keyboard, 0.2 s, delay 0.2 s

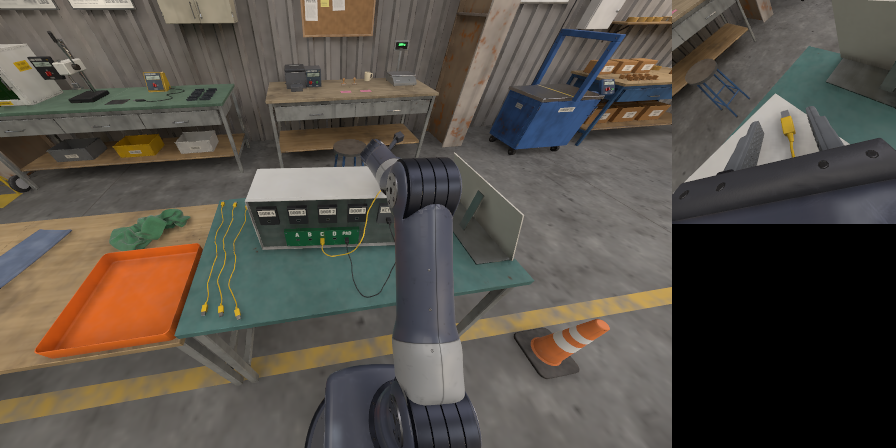R 216 448 766, 45 58 68, 84 -1 -55, 55. Base. Head 0 45. Camera 760, 0 70 71, 100 0 0

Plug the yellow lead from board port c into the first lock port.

> f4 w1 q1 x22
